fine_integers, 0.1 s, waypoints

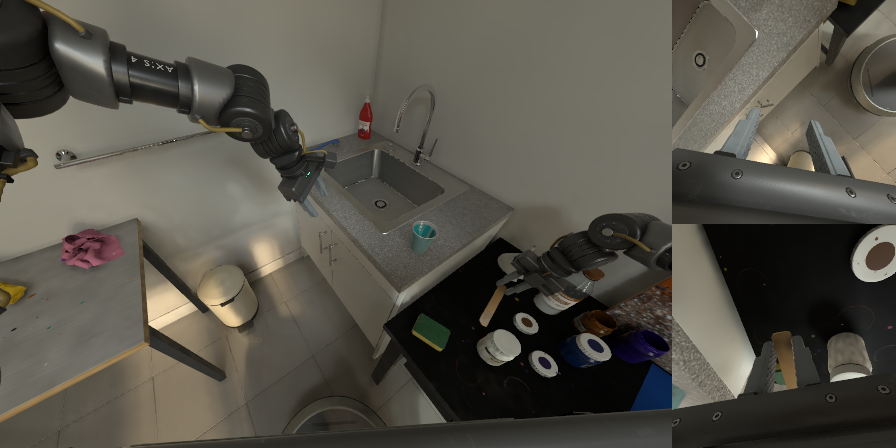R 432 -525 138, 8 34 -94, -78 -56 -28, 21. L 574 18 370, 15 -34 -93, -85 43 -29, 55. Base. Head -3 46. Camera 130 -4 747, 69 -4 -72, -5 -100 0
43234,-52533,13764,-24986,12322,1126,2060,57364,1787,36979,15432,-26175,5819,5520,0,0,0,-520,8031

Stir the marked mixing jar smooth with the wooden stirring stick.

46197,-56502,4650,-22760,21149,474,1405,57324,1718,36993,15441,-26064,5873,5519,27,0,6,-482,8022
